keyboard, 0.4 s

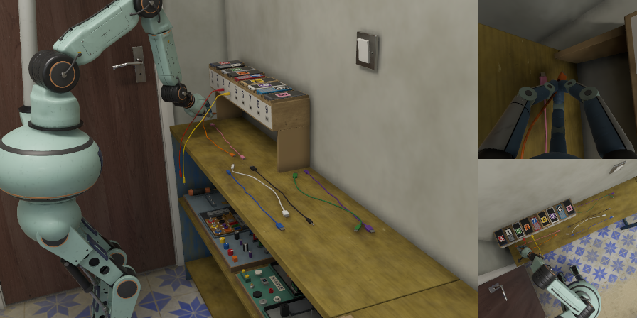R -157 638 2105, 42 55 72, 89 -42 -19, 0, tips 0 -5 148, 5 4 147, -7 6 147. Base. Camera 1460, -2 37 93, 100 5 0

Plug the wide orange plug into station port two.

> a12 r13 s22
